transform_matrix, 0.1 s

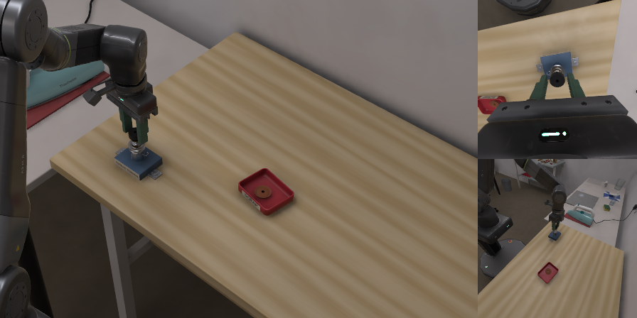R 572 107 97, 0 0 -100, 22 98 0, 40. Camera -334 -731 1254, 59 38 -71, 55 -84 1
matrix: -0.976 0.216 -0.001 0.572 0.216 0.976 0.001 0.107 0.001 0.001 -1.000 0.097; gripper: 0.040

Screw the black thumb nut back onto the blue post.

matrix: -0.952 -0.305 -0.003 0.572 -0.305 0.952 0.000 0.107 0.003 0.000 -1.000 0.097
